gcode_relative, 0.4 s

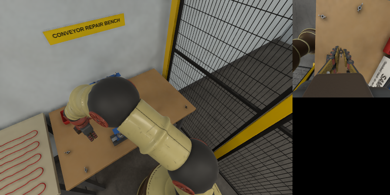R 458 390 140, 0 1 -100, 87 48 1, 13. Base. Camera 49 174 937, 59 -19 -78, -30 -95 0

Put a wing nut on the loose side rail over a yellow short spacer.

G91 G1 X2.0 Y-79.9 Z31.3 A0.1 B0.0 C-7.3 S7.4
